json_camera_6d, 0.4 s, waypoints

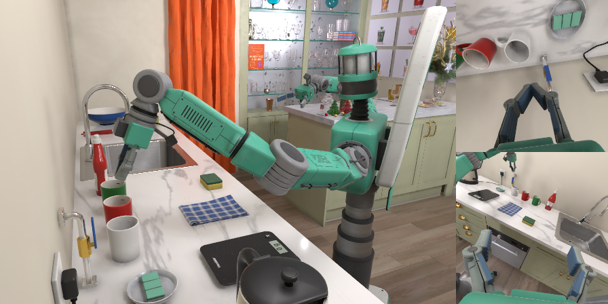R 271 -219 1492, -74 49 -46, -64 -31 71, 116. L -248 53 775, -39 91 17, 41 34 -85, 0. Base. Camera 1432, 0 -95 -30
{"right": {"position": [0.271, -0.219, 1.492], "rotation": [-0.208, -0.814, -0.542, -0.639, -0.306, 0.706], "gripper": 0.116}, "left": {"position": [-0.248, 0.053, 0.775], "rotation": [0.824, 0.257, 0.505, 0.413, 0.339, -0.845], "gripper": 0.000}, "base": [0.000, 0.000, 0.000]}

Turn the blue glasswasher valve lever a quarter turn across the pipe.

{"right": {"position": [0.271, -0.219, 1.492], "rotation": [-0.207, -0.815, -0.542, -0.639, -0.307, 0.705], "gripper": 0.116}, "left": {"position": [-0.260, 0.067, 0.770], "rotation": [0.834, 0.300, 0.463, 0.389, 0.274, -0.879], "gripper": 0.000}, "base": [0.000, 0.000, -0.001]}
